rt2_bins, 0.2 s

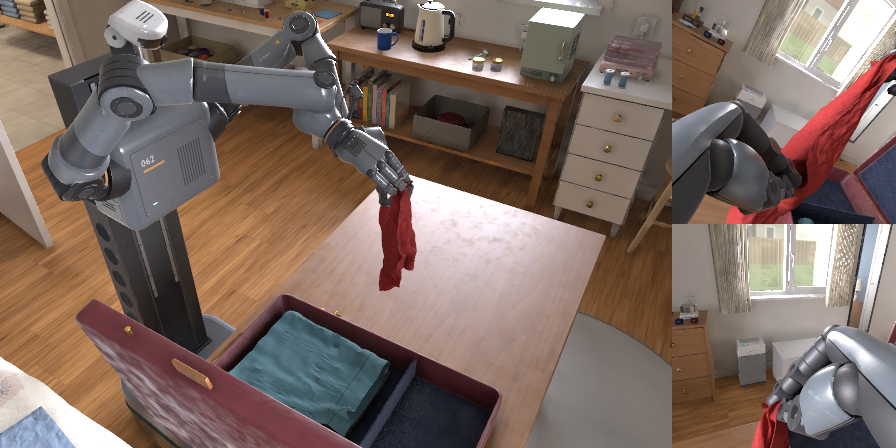R 659 145 435, 50 42 -76, 82 -52 25, 0, tips 13 45 122, 24 49 125, 6 52 127, -13 48 121. L 585 216 289, 25 -90 -36, -97 -25 -5, 0, tips 13 -43 123, 23 -46 124, 6 -49 126, -13 -48 121. Base. Camera 1116 -671 1054, -48 62 -62, 80 60 -2

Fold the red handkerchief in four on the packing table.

0 124 129 124 124 130 138 255 128 128 128 128 128 128 128 128 128 128 128 128 130 140 133 143 126 128 255 128 128 128 128 128 128 128 128 128 128 128 128 128 128 128
